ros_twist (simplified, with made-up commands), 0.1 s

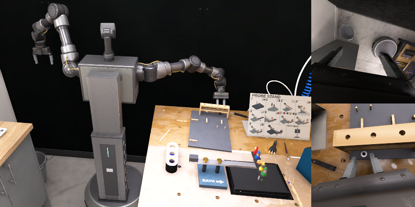R 238 -808 62, -58 -3 -82, -6 100 0, 37. L 308 576 344, 0 0 -100, 0 -100 0, 110. Base. Camera -1453 -382 1083, 86 4 -51, 6 -100 2

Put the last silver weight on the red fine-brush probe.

right_twist: {linear: {x: -0.019, y: 0.000, z: -0.027}, angular: {x: 0.00, y: 0.00, z: 0.00}}
right_gripper: {position: 0.037}
left_twist: {linear: {x: 0.000, y: 0.000, z: 0.000}, angular: {x: 0.00, y: 0.00, z: 0.00}}
left_gripper: {position: 0.110}
cmd_vel: {linear: {x: 0.000, y: 0.000}, angular: {z: 0.00}}
